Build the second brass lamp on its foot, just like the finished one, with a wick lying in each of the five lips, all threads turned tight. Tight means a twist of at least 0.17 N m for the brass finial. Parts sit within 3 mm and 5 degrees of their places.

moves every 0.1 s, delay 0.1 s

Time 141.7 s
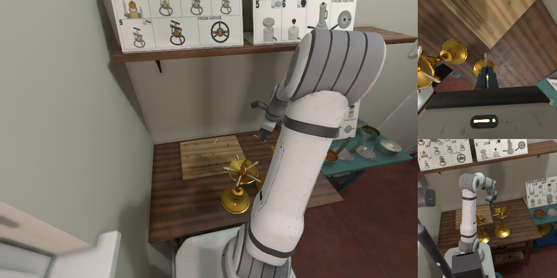C545 R568632382493600505555500584004e545523308

R527496470501510502500
R519506478501508501500
R511510486501506501500
R505508494
R502503498
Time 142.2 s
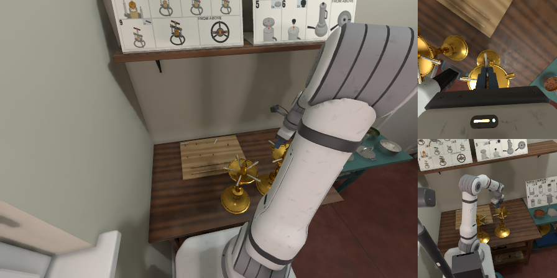C545 R579632370490599509568500574004e548520299

hold
R500500499
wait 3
R502505498
R505510496500501500500
R504513496
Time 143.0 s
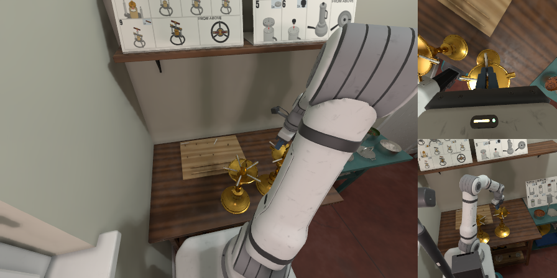C545 R579634370491599508567500574004e549520299

R502512497
R501508498
R501503500500500499510
hold
R499500500500500500500
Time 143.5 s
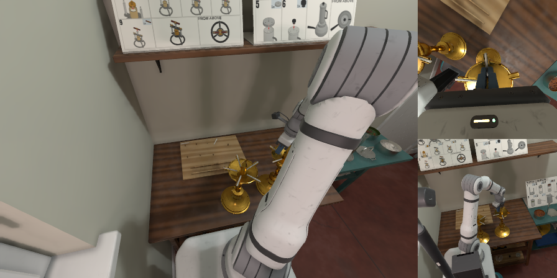C545 R581638368491599508568500573006e551521301

hold
hold
hold
R498489502
R496479504500501500500
R491476509500504500500
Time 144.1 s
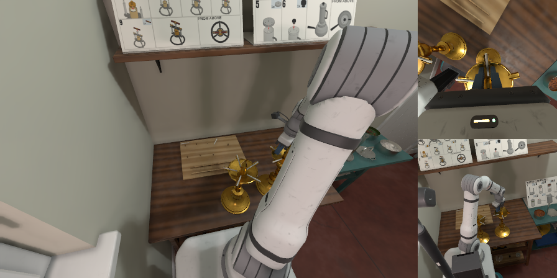C545 R580637369491599508568500573014e550521300

R485481515499507499503
R476491526499511499500
R467502535499514499500
R462514541498517499500
R460523543498518499500
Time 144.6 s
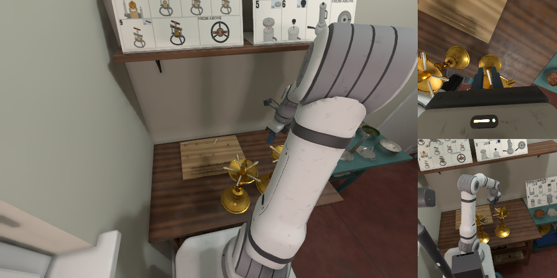C545 R570630379494599508579500562017e545520302

R460528543499519499500
R460531542499520500500
R461533541499520500500
R463535541499520499500
R463537540499520499500
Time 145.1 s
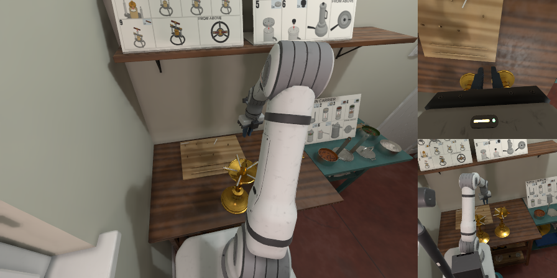C545 R549645402498600506595500531017e540531324

R463538539499520500500
R464539538498520501500
R465540538498520501500
R465541537499519500500
R466542536499519500500
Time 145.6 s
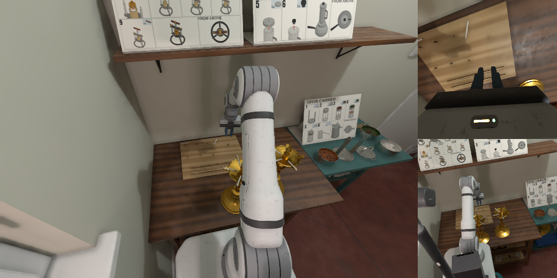C545 R529665422500600502600500494017e531551346

R468543534499518500500
R471543531499516501500
R480535522500512501500
R489525513500508501500
R496513506
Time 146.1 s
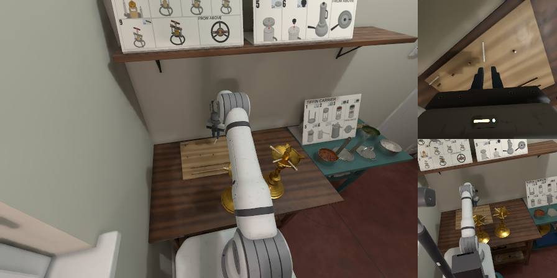C545 R513686438500600499594499465017e522577361

R499505502501502500500
hold
R500500499
R500500500
hold
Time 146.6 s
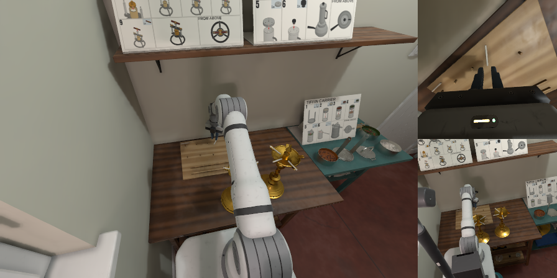C545 R512690440500600500592500461017e521581362

R500501500
R500510499
R500520499
R500527499
R500525499
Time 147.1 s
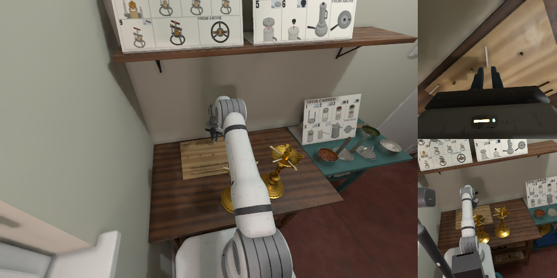C545 R512694440500600500592500461017e521583363

R500516499
R500506500
hold
hold
R500500500500500500483
